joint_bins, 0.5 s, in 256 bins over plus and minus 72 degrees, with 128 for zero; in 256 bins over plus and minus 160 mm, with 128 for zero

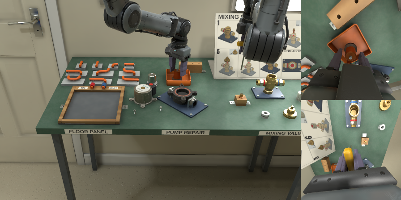R joints -17 -8 15 117 -21 -99 -95, 321 -280 198, 0 0 -100, -99 -17 0, 21. L joints 15 -8 -36 57 -10 -73 1, 413 -25 55, 0 0 -100, -71 -71 0, 53. Torso joints 691. Base. Camera -767 89 701, 83 1 -56, 1 -100 0

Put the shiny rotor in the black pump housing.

128 128 128 128 128 128 128 40 118 134 134 155 123 112 127 142 128 128 128 128
